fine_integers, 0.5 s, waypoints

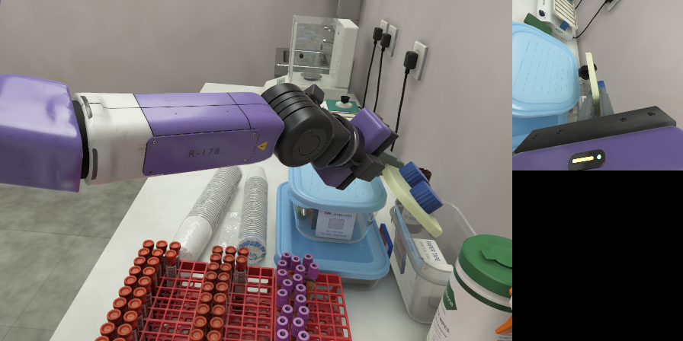R 884 -10 225, 67 59 -45, 55 0 83, 10. Camera 682 -600 510, -2 88 -47, 100 6 6
88367,-992,22481,14250,20295,14938,1045

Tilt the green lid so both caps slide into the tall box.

91567,-1004,22782,18051,22199,13133,0
